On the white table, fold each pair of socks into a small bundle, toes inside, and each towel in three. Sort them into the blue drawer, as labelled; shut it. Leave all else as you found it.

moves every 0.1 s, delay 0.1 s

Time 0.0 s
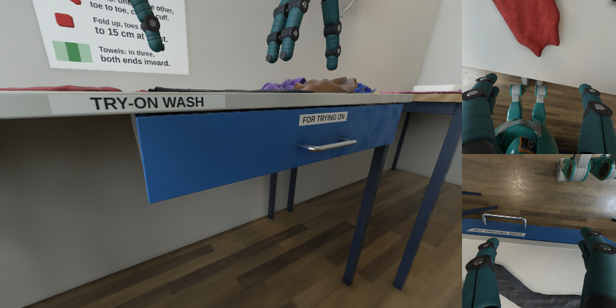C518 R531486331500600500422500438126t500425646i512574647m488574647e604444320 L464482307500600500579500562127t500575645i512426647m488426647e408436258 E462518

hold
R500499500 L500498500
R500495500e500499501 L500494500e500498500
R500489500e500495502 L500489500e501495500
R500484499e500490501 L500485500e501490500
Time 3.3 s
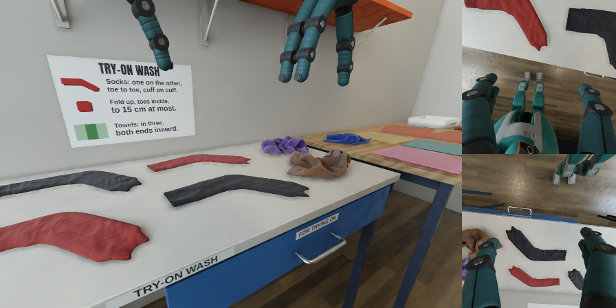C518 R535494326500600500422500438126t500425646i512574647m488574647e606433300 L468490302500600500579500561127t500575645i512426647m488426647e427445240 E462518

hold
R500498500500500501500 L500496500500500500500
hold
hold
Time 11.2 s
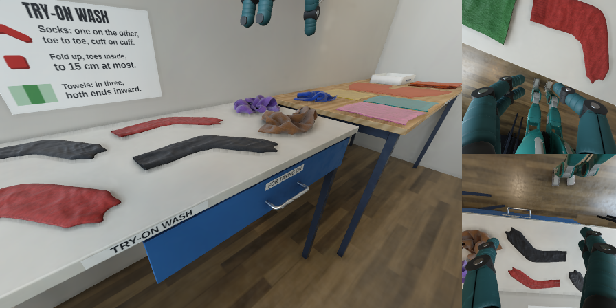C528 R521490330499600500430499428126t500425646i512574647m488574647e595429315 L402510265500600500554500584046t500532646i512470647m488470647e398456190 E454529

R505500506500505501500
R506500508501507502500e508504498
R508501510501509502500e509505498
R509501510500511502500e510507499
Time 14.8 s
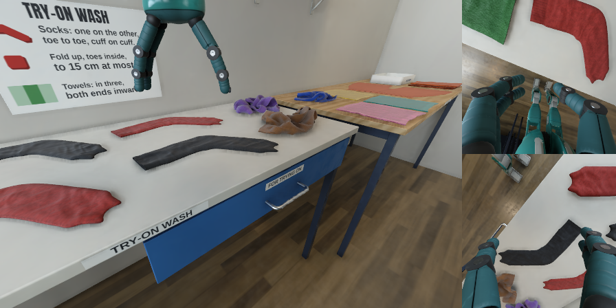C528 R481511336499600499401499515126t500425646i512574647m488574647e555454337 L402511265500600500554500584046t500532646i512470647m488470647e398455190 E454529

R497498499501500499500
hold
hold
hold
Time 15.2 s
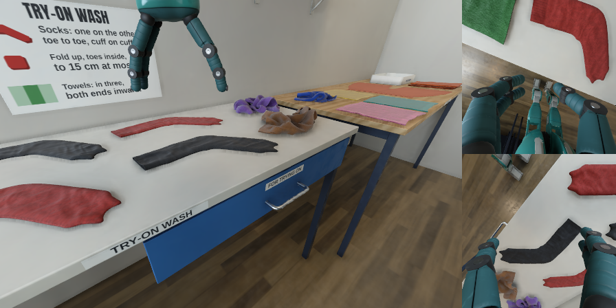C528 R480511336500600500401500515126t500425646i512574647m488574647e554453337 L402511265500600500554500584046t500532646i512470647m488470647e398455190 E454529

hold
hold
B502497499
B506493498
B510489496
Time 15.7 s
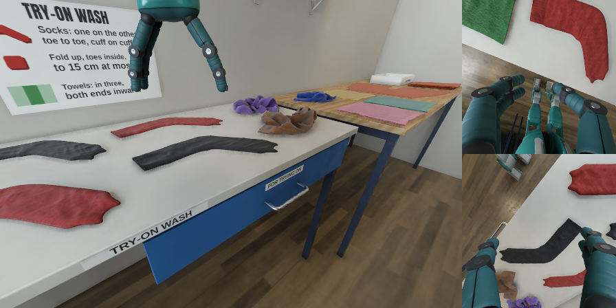C528 R480511336500600500401500515126t500425646i512574647m488574647e554453336 L402510265500600500554500584046t500532646i512470647m488470647e398455189 E454529

R500501503500500500500 B514484495
R500501502 B518480493
B521476492
B524473491
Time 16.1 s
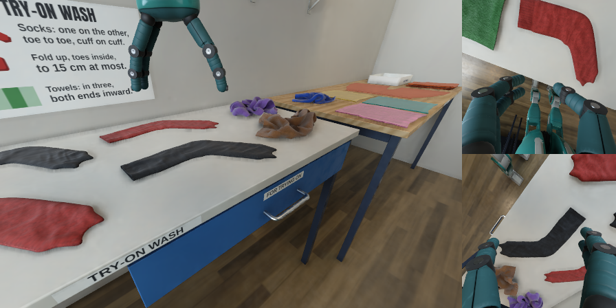C528 R480511336500600500401500515126t500425646i512574647m488574647e554453337 L402511265500600500554500584046t500532646i512470647m488470647e398455190 E454529

B527470490
B529467489
B530465488
B532464487
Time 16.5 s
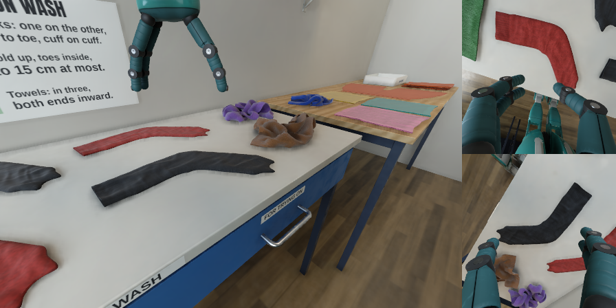C528 R480511336500600500401500515126t500425646i512574647m488574647e554453337 L402511265500600500554500584046t500532646i512470647m488470647e398455190 E454529

B533462487
B534462487
B534462487
B533462487
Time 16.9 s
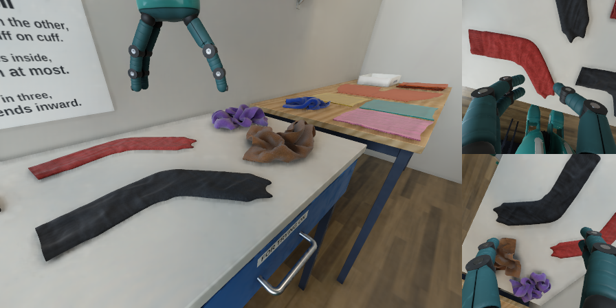C528 R480511336500600500401500515126t500425646i512574647m488574647e554453337 L402511265500600500554500584046t500532646i512470647m488470647e398455190 E454529

B531463488
B530465489
B528468489
B526471490
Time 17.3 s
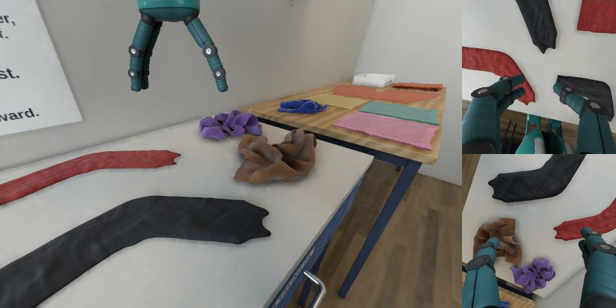C528 R480511336500600500401500515126t500425646i512574647m488574647e554453336 L402510265500600500554500584046t500532646i512470647m488470647e398455190 E454529

B524474491
B521477492
B517480493
B513485495
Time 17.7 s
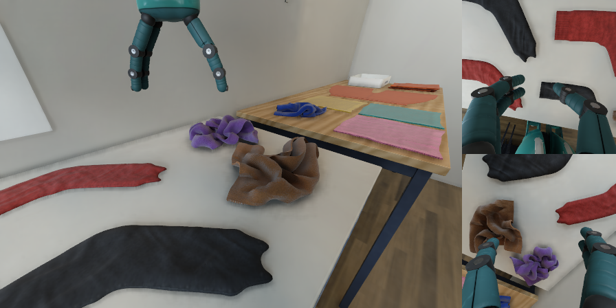C528 R480511336500600500401500515126t500425646i512574647m488574647e554453336 L402511265500600500554500584046t500532646i512470647m488470647e398455190 E454529

B509489497
B506494498
hold
hold
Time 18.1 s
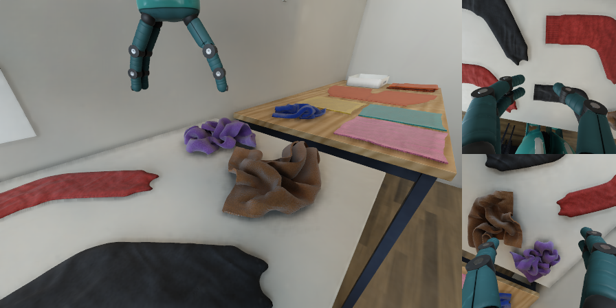C528 R480511336500600500401500515126t500425646i512574647m488574647e554453336 L402510265500600500554500584046t500532646i512470647m488470647e398455190 E454529

hold
hold
hold
hold
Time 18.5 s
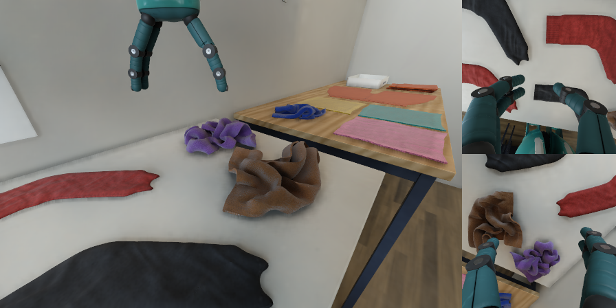C528 R480511336500600500401500515126t500425646i512574647m488574647e554453337 L402511265500600500554500584046t500532646i512470647m488470647e398455190 E454529

hold
hold
E504501
E523504
E554508
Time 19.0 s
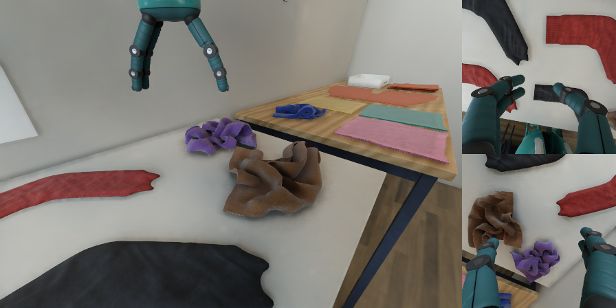C529 R485511337500600500402500520126t500425646i512574647m488574647e559453334 L404510270500600500558500581046t500532646i512470647m488470647e396455195 E457529

E588513
E614517
E625519
E619518
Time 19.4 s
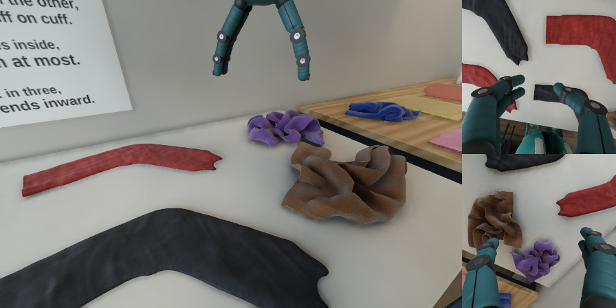C532 R529509336500600500418500557126t500425646i512574647m488574647e596452304 L428509306500600500585500552046t500532646i512470647m488470647e392454240 E480532

E597515
E561509
hold
hold
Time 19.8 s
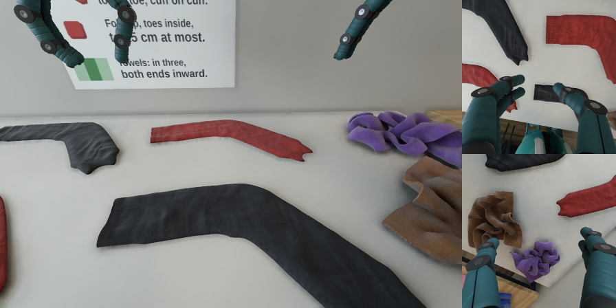C535 R563508321500600500441500581126t500425646i512574647m488574647e616451269 L458508326500600500598500521046t500532646i512470647m488470647e402453276 E499535

hold
hold
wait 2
R494503504500499500500t500503500i500497500m500497500 L502504507
R488507508500498500500t500512500i500489500m500489500 L505507514
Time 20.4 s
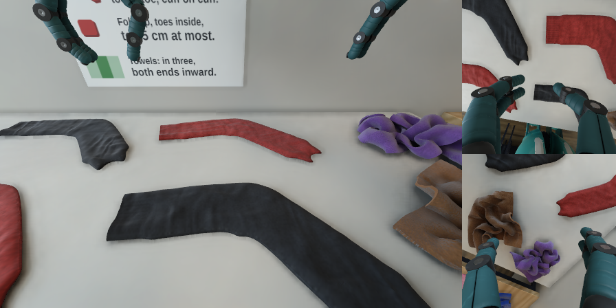C535 R564508321500600500442500581126t500425646i512574647m488574647e615451269 L459508327500600500598500520046t500532646i512470647m488470647e403453278 E500535

R485510510500497500500i500488500m500488500 L506510517500499500500
R485510510500497500500t500510499i500489499m500489499 L506510517
R483511510500496500500t500507499i500490499m500490499 L506512518
R482513510500496500500t500506500i500489500m500489500 L506513519500499500500
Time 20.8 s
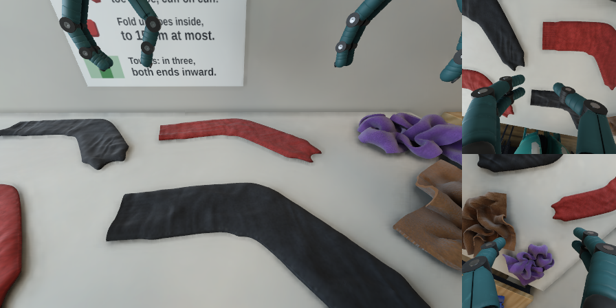C535 R557512325500600500438500579105t500438646i512560647m488560647e609454274 L462512335500600500598500521046t500532646i512470647m488470647e409456281 E500535

R482515511500496500500t500506500i500488500m500488500 L507516520
R482517512500495500500t500506500i500487500m500487500 L507518521
R481520512501495500500t500507500i500488500m500488500 L507520521500499500500
R482521512501495500500t500508500i500488500m500488500 L506521520
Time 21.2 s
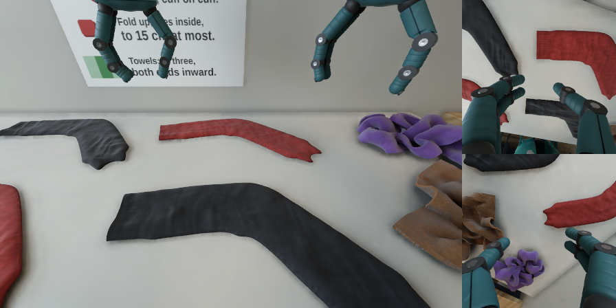C535 R549519330500600499433501574083t500445645i512546646m488546646e602458280 L465519343500600500598500522046t500532646i512470647m488470647e419461285 E500535

R483523511500494500500t500509500i500488500m500488500 L506523519501499500500
R484523510500494501500t500509500i500489500m500489500 L505524517501499500500
R486524509500495501500t500509500i500495500m500495500 L504524514500499500500
R489524508501495500500t500509500i500496500m500496500e486510506 L502524512
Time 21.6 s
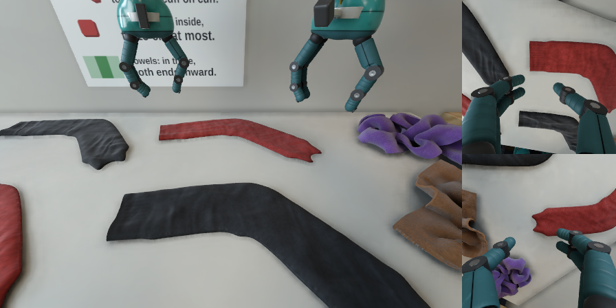C535 R542529334500600499427500568061t500455646i512533647m488533647e594465284 L467529351500600500597500524046t500532646i512470647m488470647e428467288 E500535

R491524507501495500500t500512500 L501524510501499500500
R493522506t500503500i500496500m500496500 L501523507501499500500
R495522504500499500500t500510498i500490498m500490498 L500522505
R496521504t500502500i500499500m500499500 L500521504
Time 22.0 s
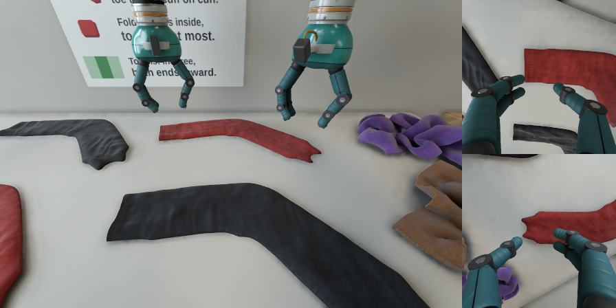C535 R539540337500600500423500564048t500465646i512530647m488530647e589470285 L468540355500600500597500525046t500532646i512470647m488470647e435473288 E500535

R497520503t500510498i500495499m500495499 L500519503
R497519502t500500501i500505501m500505501 L500519503
R497517502 L500518502
R499515502 L500515501
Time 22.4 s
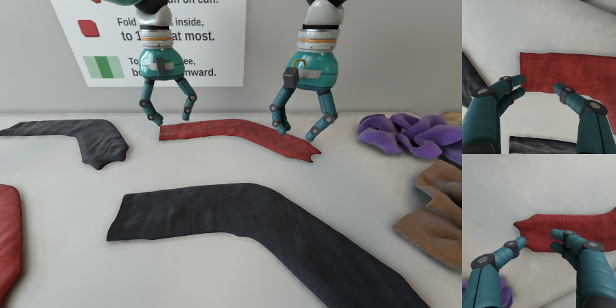C535 R537548339500600500423500564039t500471645i512527646m488527646e586474286 L467548357500600500597500525046t500532646i512470647m488470647e439478288 E500535

R500509501 L500509501
R500503500
hold
hold
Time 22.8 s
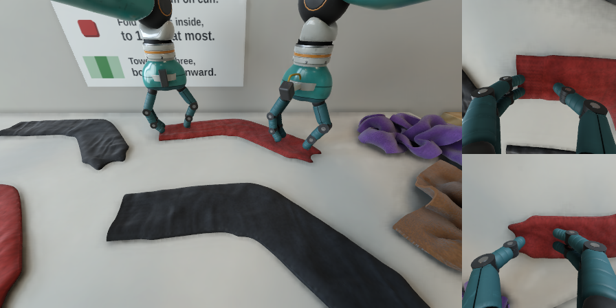C535 R537551339500600500423500564044t500469646i512530647m488530647e586476286 L467551357500600500597499525046t500532646i512470647m488470647e441479288 E500535

hold
R500501500
R500502500 L500502500
R500503500 L500503500
R500503500 L500503499
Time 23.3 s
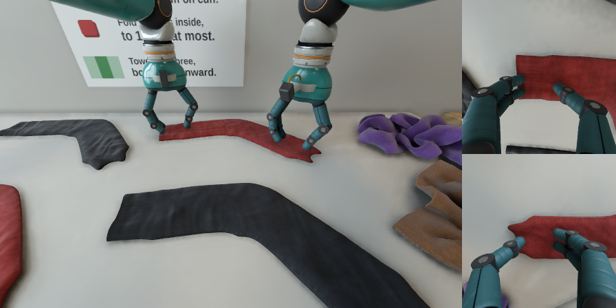C535 R537552339500600500423500564044t500469646i512530647m488530647e586476286 L468552357500600500597500525046t500532646i512470647m488470647e441479288 E500535

R500503500 L500502500
R500503500 L499503500
R500503500 L500503500
R500503500 L500503500
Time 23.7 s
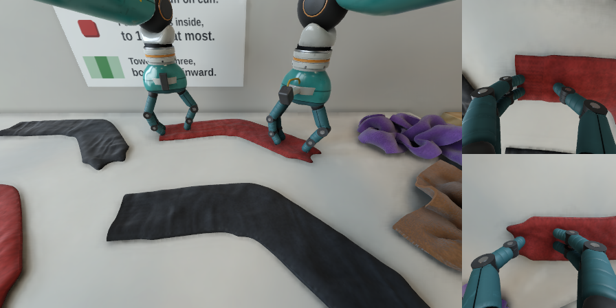C535 R537553339500600500423500564044t500469646i512530647m488530647e586477286 L467553357500600500597500525046t500532646i512470647m488470647e441480288 E500535

R500503500 L500503500
R500503500 L500503500
R500503500 L500503500
R500503500
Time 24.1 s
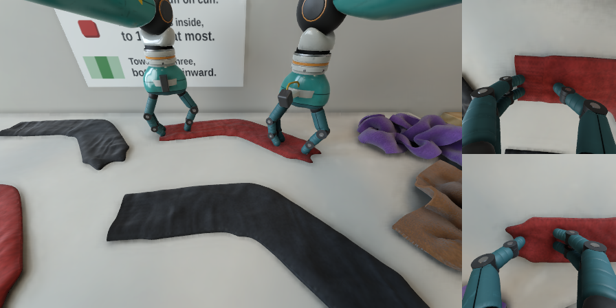C535 R537555339500600500423500564044t500469646i512530647m488530647e585478286 L467554357500600500597500525046t500532646i512470646m488470646e442480288 E500535

R500503500
R500504500
Lt500499500
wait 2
R500503500t500505500i500496500m500496500 L501503501t500495500i500505500m500505500
R499502501 L502503501
R498502502t500505500i500496500m500496500 L503502501t500495500
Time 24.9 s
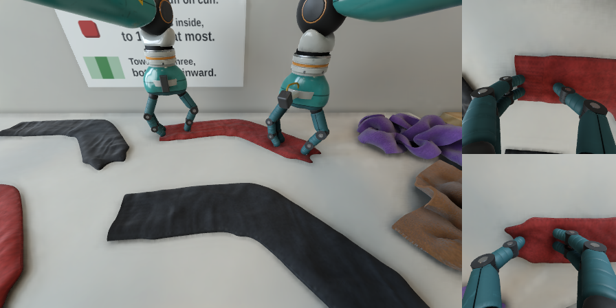C535 R537555339500600501423499564041t500470646i512529646m488529646e585478286 L468554357500600500597500525042t500530646i512471646m488471646e443481288 E500535

R498502502t500505500i500496500m500496500 L503502501t500495500i500505500m500504500
R498502502t500505500i500496501m500496501 L503502501t500495500i500505500m500504500
Rt500505500i500496501m500496501 L503502501t500495500m500504500
R498502502t500505500i500496500m500496500 L502502501t500495500i500504500m500504500
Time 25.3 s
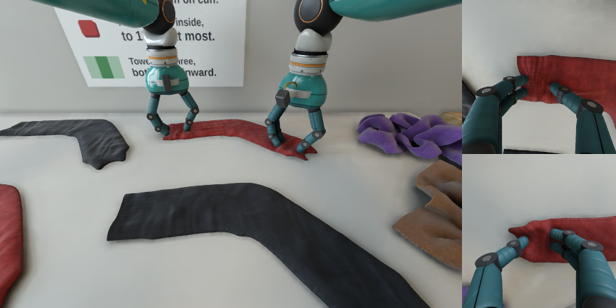C535 R536555340500600500423500564031t500476646i512524646m488524646e584478286 L469554357500600500597499525032t500525645i512477646m488476646e445481288 E500535

Rt500505500i500495500m500495500 L502502500t500495500i500504500m500504500
R499503501t500505500i500495500m500495500 L503502500t500495500i500504500m500504500
R499502502t500505500i500495500 L503502501t500495500i500504500m500504500
R498503502t500505500i500495500m500495500 L503503501t500495500i500504500m500504500
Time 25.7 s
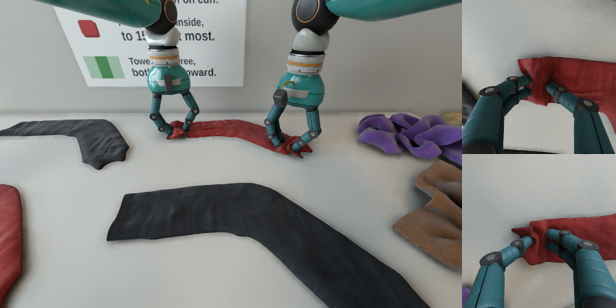C535 R535555341500600500423500564020t500482646i512519646m488519646e583478287 L470554358501600500597499525022t500519645i512481646m488480646e446481288 E500535

Rt500505500i500495500m500495500 L503503500t500495500i500504500
R498503501t500505500i500496500 L503503500t500496500i500504500m500504500
R498503502t500505500i500496500m500496500 L503503501t500496500i500504500
R498503502t500505500i500496500m500496500 L503503501t500496501i500504501m500503501
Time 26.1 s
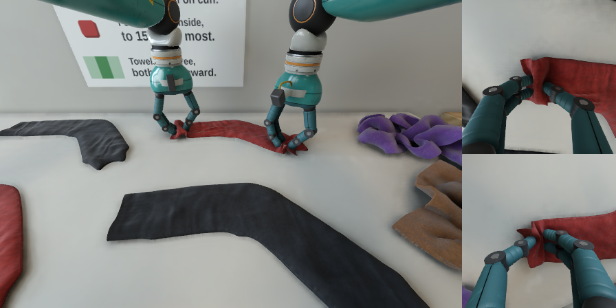C535 R534555341500600500423500564009t500487645i512513646m488514646e581479287 L471554358501600501597499525012t500514645i512485646m488484646e449481288 E500535

Rt500505500i500496500m500496500 Lt500496501i500504501m500503501
R499503501t500505500i500496500m500496500 L502503500t500496500i500504500m500504500
R499503501t500505500i500496500m500496500 Lt500495500i500505500m500505500
Rt500505500i500496500m500496500 Lt500495500i500505500m500505500
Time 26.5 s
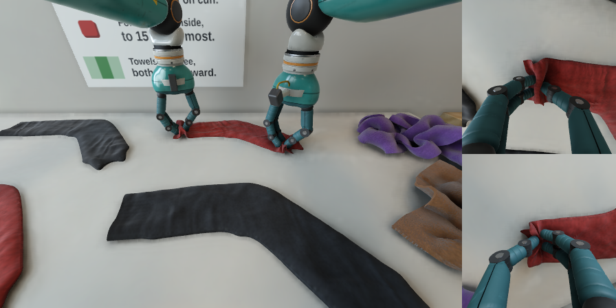C535 R534555342500600500423500564000t500493645i512509646m488510646e580479287 L472554358501600501597499525004t500509646i512489647m488488646e451481288 E500535

Rt500500499i500496500m500496500 L500503500t500495500i500505500
R500503500i500495500m500495500 Lt500500499i500506500m500505500
Ri500494500m500494500 Li500507499m500506499
Rt500501500i500494500m500494500 L500503500t500500499i500502499m500506499
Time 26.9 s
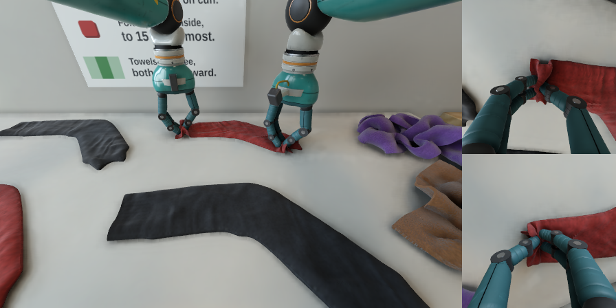C535 R533555342500600500423500564000t500491646i512507647m488508647e580479287 L472554358500600501597499525000t500509646i512492648m488491647e451481288 E500535

Rt500501500i500494500m500494500 Lm500506499
R502503500m500494499 L501503500499500500500t500498499m500506499
Rt500511495i500491496m500491496
Rt500521490i500485492m500485492 Li500502499m500502499
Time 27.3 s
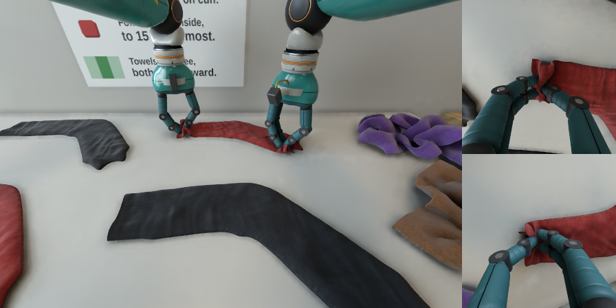C535 R533554342500600501423500564000t500489647i512503648m488505648e580479287 L472554358500600500597500525000t500510646i512492647m488494647e453481287 E500535

Rt500528484i500480488m500480488 Lt500489495i500508496m500508496
Rm500480489 Lt500481490i500515493m500514492e495501501
Rt500526485 Lt500475486i500519491m500519490
hold
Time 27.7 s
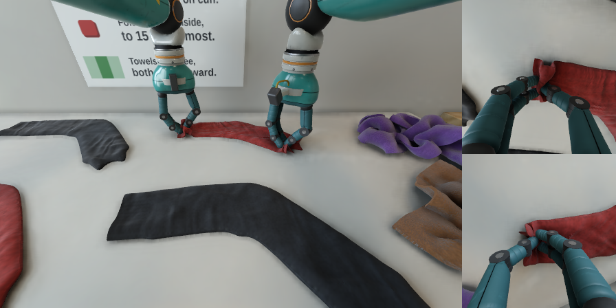C535 R533554342500600500423500564000t500491646i512502647m488504647e581478287 L472554358500600500597500525000t500509645i512494646m488495646e452481288 E500535

Li500518491
hold
R501501500 L500500500
R501495500 L500494500
R501488500 L499488500
R500482500 L499483500
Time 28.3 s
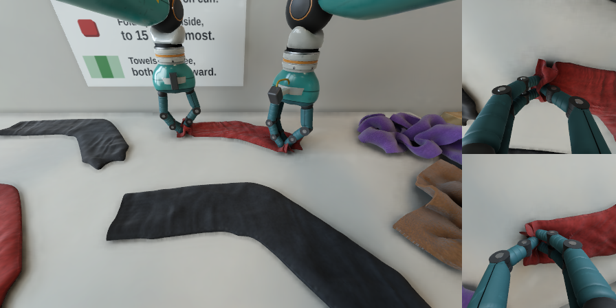C535 R534553342500600500423500564000t500491646i512502647m488504647e581477287 L472552358500600500597500525000t500509645i512495646m488495646e449479288 E500535

R500480499 L500480499
R500478498 L501478498500500500500
R500476498 L500476497
R500475495 L500475494
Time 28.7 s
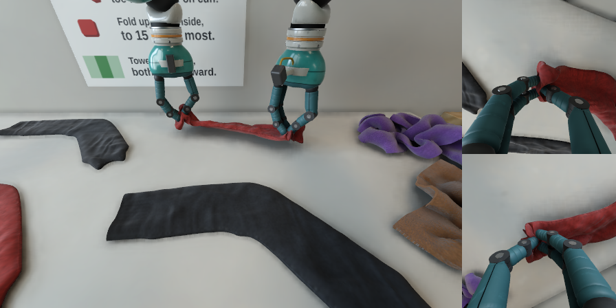C535 R534543342500600501423500564000t500491646i512502647m488504647e583472287 L472542358500600500597500525000t500509645i512495646m488495646e442473289 E500535

R500474493 L500475492
R500474491 L500475491
R500477489e508484498 L500477490
R501480489 L500480489
